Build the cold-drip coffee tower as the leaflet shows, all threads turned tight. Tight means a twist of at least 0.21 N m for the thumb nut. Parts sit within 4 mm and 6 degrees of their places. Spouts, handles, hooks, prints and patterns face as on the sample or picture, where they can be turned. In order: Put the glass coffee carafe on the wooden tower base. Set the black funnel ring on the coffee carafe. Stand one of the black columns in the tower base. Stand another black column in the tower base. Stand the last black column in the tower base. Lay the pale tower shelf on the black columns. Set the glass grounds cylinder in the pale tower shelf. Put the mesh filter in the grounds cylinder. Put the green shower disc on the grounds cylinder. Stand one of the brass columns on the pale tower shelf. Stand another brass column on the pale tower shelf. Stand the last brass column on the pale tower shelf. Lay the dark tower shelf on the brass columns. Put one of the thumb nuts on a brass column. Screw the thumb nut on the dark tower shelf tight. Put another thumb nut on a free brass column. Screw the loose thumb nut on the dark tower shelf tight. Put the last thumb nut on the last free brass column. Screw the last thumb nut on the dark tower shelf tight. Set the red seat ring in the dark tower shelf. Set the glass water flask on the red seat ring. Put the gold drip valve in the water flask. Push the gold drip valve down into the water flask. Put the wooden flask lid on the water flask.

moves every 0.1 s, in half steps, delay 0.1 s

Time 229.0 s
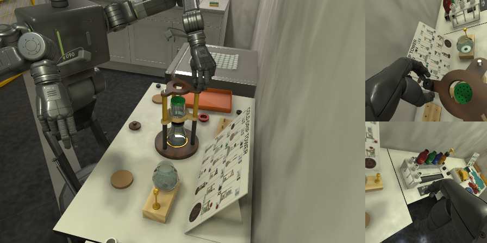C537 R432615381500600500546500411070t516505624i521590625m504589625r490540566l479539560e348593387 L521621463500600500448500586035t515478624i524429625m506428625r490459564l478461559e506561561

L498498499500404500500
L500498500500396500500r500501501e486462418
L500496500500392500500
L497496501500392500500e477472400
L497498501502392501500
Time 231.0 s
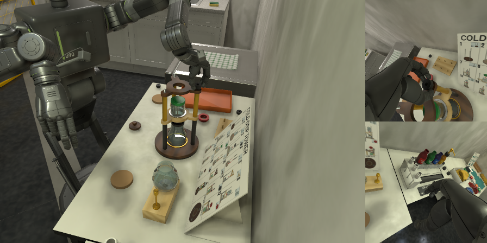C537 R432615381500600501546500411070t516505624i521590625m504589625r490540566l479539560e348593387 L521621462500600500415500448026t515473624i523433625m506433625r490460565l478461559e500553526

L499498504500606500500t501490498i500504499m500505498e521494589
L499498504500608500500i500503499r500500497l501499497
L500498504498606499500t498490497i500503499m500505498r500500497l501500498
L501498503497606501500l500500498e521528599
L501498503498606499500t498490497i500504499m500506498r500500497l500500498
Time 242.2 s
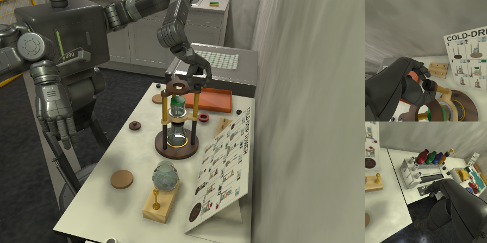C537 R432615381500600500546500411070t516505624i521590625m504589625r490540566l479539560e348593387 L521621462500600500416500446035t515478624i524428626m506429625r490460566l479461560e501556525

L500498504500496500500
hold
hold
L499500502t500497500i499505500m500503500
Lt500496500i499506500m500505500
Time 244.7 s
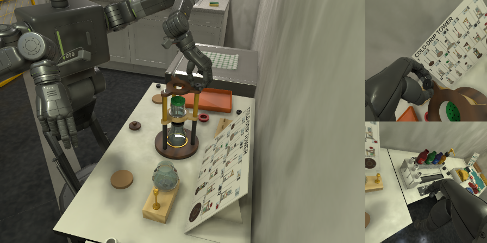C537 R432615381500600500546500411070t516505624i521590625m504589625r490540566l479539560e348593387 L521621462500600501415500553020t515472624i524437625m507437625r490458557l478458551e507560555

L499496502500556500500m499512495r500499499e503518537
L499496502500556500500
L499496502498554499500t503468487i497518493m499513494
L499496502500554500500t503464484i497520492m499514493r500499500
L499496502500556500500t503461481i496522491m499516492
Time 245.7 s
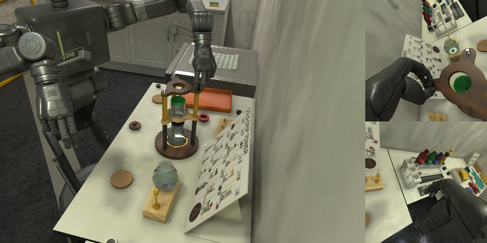C537 R433615381500600500546500411070t516505624i521590625m504589625r490540566l479539560e348593387 L522621462500600500499500600018t520470623i527438625m506438624r490457556l478458551e510572563

L497496501500558500500
L497496501500558500500e506516466
L497496501500558500500t499461481
L497496503501556498500
L497496503501556498500
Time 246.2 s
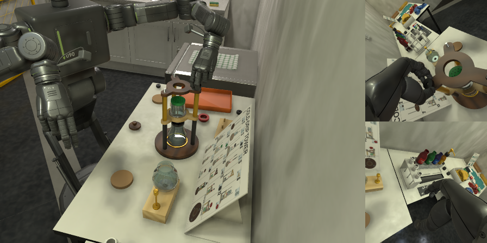C537 R433615381500600500546500411070t516505624i521590625m504589625r490540566l479539560e348593387 L522621462499600500548500588017t520470623i526437625m506439624r490457556l478458551e511577554

L497496503500558500500t497462481
L497496503500558500500e496500441
L497496503500558500500
L497496503501556498500
L497496503500556500500t495462481
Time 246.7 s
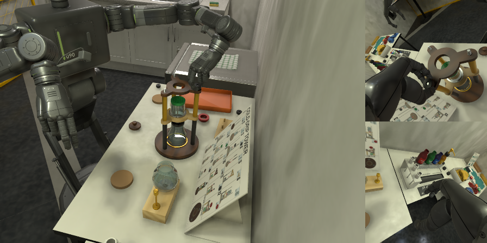C537 R432615381500600500546500411070t516505624i521590625m504589625r490540566l479539560e348594387 L522621462500600500585500553017t521470623i526437625m506439624r490457556l478458551e511579539

L497496503500558500500
L496496505500554500500
L498496506501540498500
L498496506501526498500
L498498506500490500500t491462481m500514493
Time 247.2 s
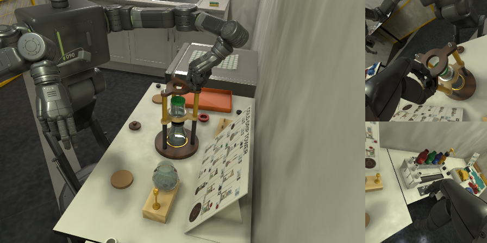C537 R432615381500600500546500411070t516505624i521590625m504589625r490540566l479539560e348594387 L521621462500600500599500514016t523469623i526437625m505440624r490457556l478458551e508580527

L498498506
hold
Lt491462480
hold
Lt484498497i501492500m501490499
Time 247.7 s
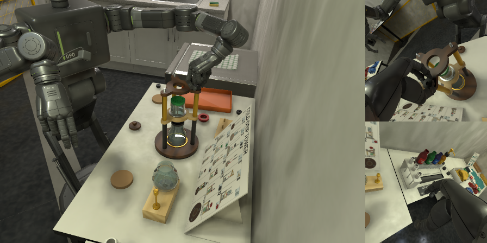C537 R432615381500600500546500411070t516505624i521590625m504589625r490540566l479539560e348594387 L521621462499600500598501520016t521469623i526437625m505440624r490457556l478458551e509580529

Lt482515498i501491499m501491498
Lm501491498
Lt495514499i501491499m501491498
Lt498502501i498496501m499492502
Lt499496501i496499501m499496503
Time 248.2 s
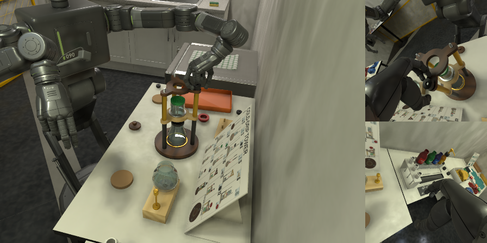C537 R432615381500600500546500411070t516505624i521590625m504589625r490540566l479539560e348594387 L521621462499600500598501520043t504484621i527426624m506427622r490457556l478458551e509580529

Lt498494501i495501501m498500503
L499498502m499502501
Li498500500
Lt500499500
hold
Li499500500
hold
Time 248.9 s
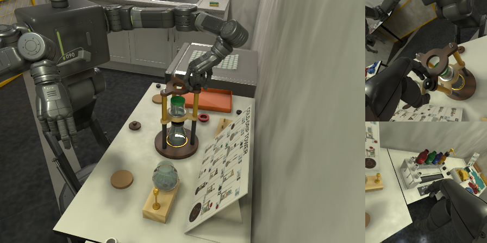C537 R432615381500600500546500411070t516505624i521590625m504589625r490540566l479539560e348594387 L521621462499600500598501520038t502478623i521426625m504426625r490457556l478458551e509580529

hold
hold
hold
L497498503
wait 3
L499480502t513505502i503498500m502498500r500502507l501502506
L499464502500498500500
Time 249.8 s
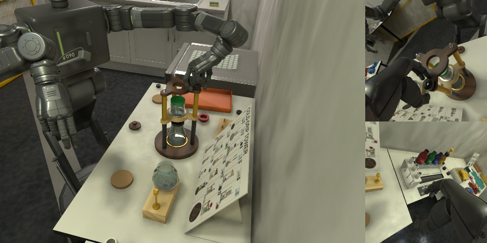C537 R432615381500600500546500411070t516505624i521590625m504589625r490540566l479539560e348594387 L521620462499600500598501520039t505479623i521426625m505425625r490458557l478459552e509580529

L502458505500492500500
L508462512500484500500t503501500
L516472521500474500500r500500502l500500502e505484532
L521482525500466500500r500500502
L524488526500462500500r500500502l500500502
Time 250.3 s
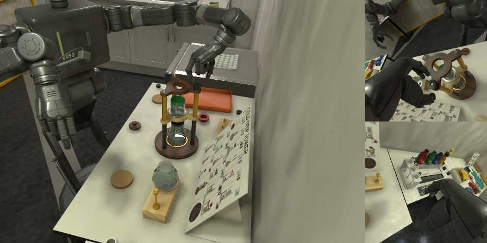C537 R432615381500600500546500411070t516505624i521590625m504589625r490540566l479539560e348594387 L524612465500600500593500537044t515482624i524424625m506424625r490459564l479460558e510576535

L524490526500462500500
L523494525500462500500r500501501l500501501
L521496525500462500500r500501501
L521498525500462500500
L521498523500464500500e500496547
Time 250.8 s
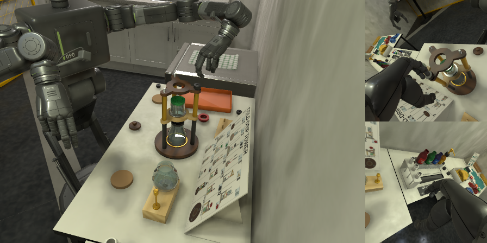C537 R432615381500600500546500411070t516505624i521590625m504589625r490540566l479539560e348594387 L531611471499600500575500567044t515482624i524424625m506424625r490460566l478461559e511576548

L523502524500462500500e500498545
L521502525500462500500e500500545
L521504525500462500500e498502546
L521504525500462500500e497500544
L521506525500462500500
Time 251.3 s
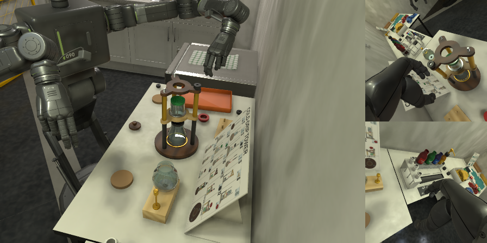C537 R433615381500600500546500411070t516505624i521590625m504589625r490540566l479539560e348594387 L537612477499600500548500588044t515482624i524424625m506424625r490460566l478461559e511576560

L520506522500464500500
L518508521500464500500
L518512521500462500500
L519514524500462500500
L517516523500462500500
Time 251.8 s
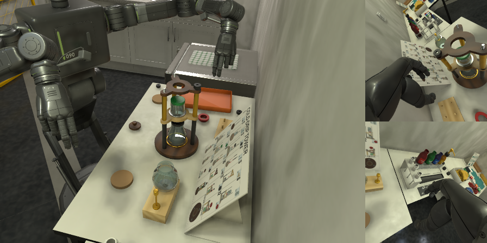C537 R433615381500600500546500411070t516505624i521590625m504589625r490540566l479539560e348594387 L542616483498600500515500599044t515482624i524424625m506424625r490460566l478461559e509578571

L518516521500462500500
L516518521500464500500e490502533
L516522521500464500500e491502529
L514522520500464500500e489500530
L515526523500462500500
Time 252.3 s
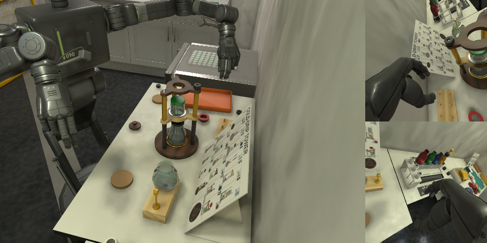C537 R433615381500600500546500411070t516505624i521590625m504589625r490540566l479539560e348593387 L547621488498600500481500598044t515482624i524424625m506424625r490460566l478461559e506579579

L515526523500462500500
L514526520500462500500
L515526518500462500500
L515526518500464500500
L514528520500464500500
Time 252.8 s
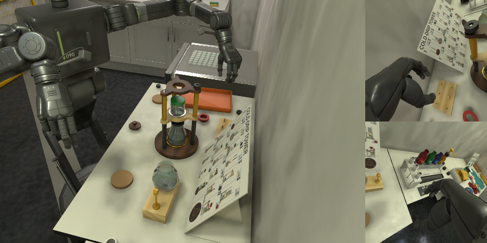C537 R433615381500600500546500411070t516505624i521590625m504589625r490540566l479539560e348594387 L552629494498600499449500586044t515482624i524424625m506424625r490460566l478461559e505580584

L515530523500462500500
L516528521501462498500
L516530521501462498500
L516530521500462500500
L517532523500462500500
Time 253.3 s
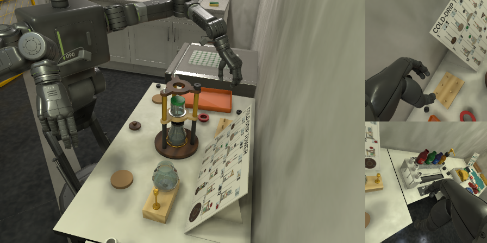C537 R433615381500600500546500411070t516505624i521590625m504589625r490540566l479539560e348594387 L557637499499600498423500564044t515482624i524424625m506424625r490460566l478461559e504582586

L517532523500462500500e501498496
L519532524500462500500
L520534522501462498500
L521538525501462498500
L522538527501462498500
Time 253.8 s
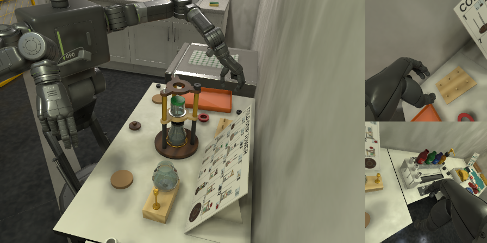C537 R433615381500600500546500411070t516505624i521590625m504589625r490540566l479539560e348594387 L562647505500600498406500534044t515482624i524424625m506424625r490460566l478461559e505583585

L524542528500462500500
L524542528500462500500
L523546530502462501500
L525546531502462501500
L527548531501462498500
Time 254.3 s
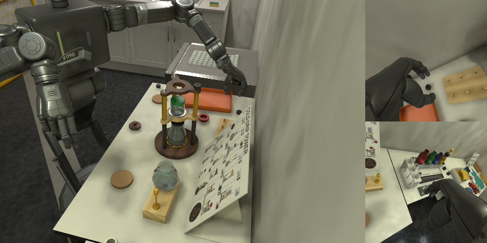C537 R433615381500600500546500411070t516505624i521590625m504589625r490540566l479539560e348594387 L569660513499600499400499500044t515482624i524424625m506424625r490460566l478461559e507587580

L528548534501462498500e509510469
L528550534503462499500
L530552534502462501500
L530556534502464501500
L529554536501464498500
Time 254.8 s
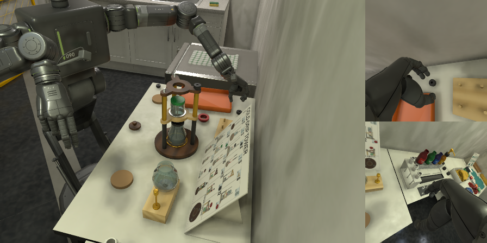C537 R433615381500600500546500411070t516505624i521590625m504589625r490540566l479539560e348594387 L577674522500600500406500466044t515482624i524424625m506424625r490460566l478461559e510591571

L529554536501464498500
L528554534502464501500
L523544525502474501500
L513532517501482498500
L505516510
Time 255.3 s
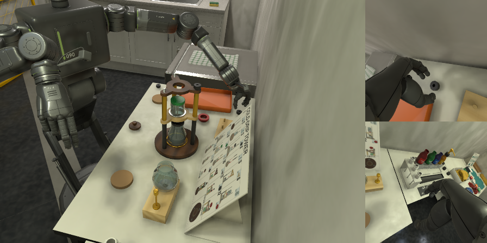C537 R433615381500600500546500411070t516505624i521590625m504589625r490540566l479539560e348594387 L584687529500600500418500442044t515482624i524424625m506424625r490460566l478461559e511600561

hold
L498496499500500500500
L498496499
hold
L498506499
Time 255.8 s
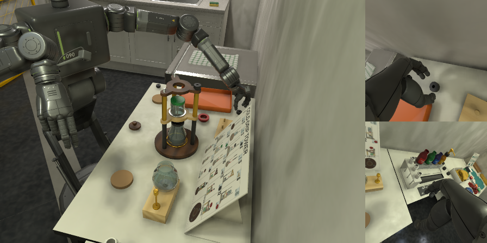C537 R433615381500600500546500411070t516505624i521590625m504589625r490540566l479539560e348594387 L584688530500600500419500441044t515482624i524424625m506424625r490460566l478461559e511601560

L498524499e500510483
L498534499
L499536502
L497526501
L497510501
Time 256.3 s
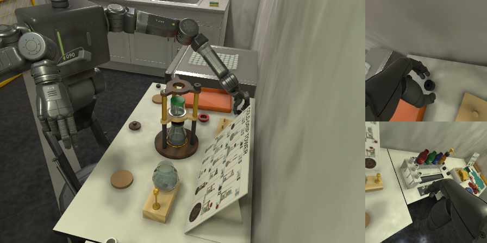C537 R433615381500600500546500411070t516505624i521590625m504589625r490540566l479539560e348594387 L585696530500600500419500441044t515482624i524424625m506424625r490460566l478461559e511605556

hold
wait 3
L498496499
L499496497
hold
hold
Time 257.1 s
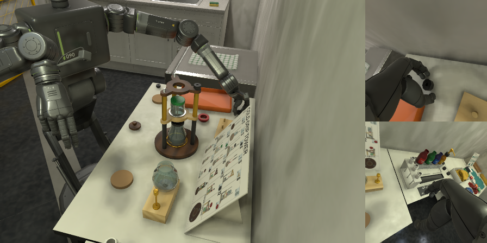C537 R433615381500600500546500411070t516505624i521590625m504589625r490540566l479539560e348594387 L585696529500600500419500441044t515482624i524424625m506424625r490460566l478461559e511605556

hold
Lt500495500i498502500m499502500
Lt499496501i499504500m499504499
L497496501i500504500m499504499
Lt500496501i501504500m499504499
Lt501494500i500504499m499504499
Lt501494500i500504499m499504499
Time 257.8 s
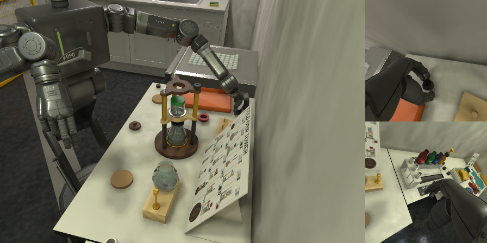C537 R433615381500600500546500411070t516505624i521590625m504589625r490540566l479539560e348594387 L585696529500600500419500441032t515476625i523430625m505429624r490460566l478461559e511605556

Lt501494500i500504499m499504499
Lt501494500i500504499m500504499
Lt501494500i499504499m500504499
Lt501492499i499504499m500504499
Lt500492499i499504499
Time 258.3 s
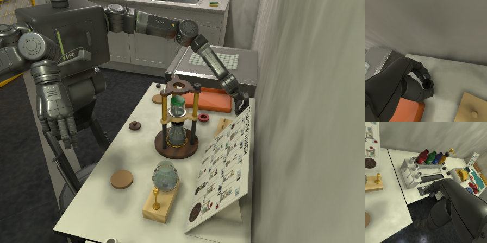C537 R433615381500600500546500411070t516505624i521590625m504589625r490540566l479539560e348594387 L585696529500600500419500441022t516470626i523434624m504434623r490460566l478461559e511605556

Lt499492499
hold
R491498507 L496490500
R478498520 L494476498
R456498537 L486454493
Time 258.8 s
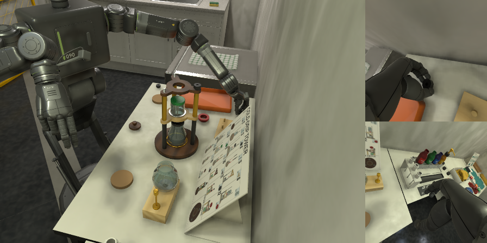C537 R431615383500600500546500411070t516505624i521590625m504589625r490540566l479539560e347594388 L584694529500600500419500441021t515470626i522434624m504434623r490460566l478461559e511604557

R438498554 L472434483498504499500
R434498557 L458420476498508499500
R447498546500500500500 L451416471500510500500e498450540
R467498526 L450416469500514500500e495448537
R486500510 L452418467502518501500
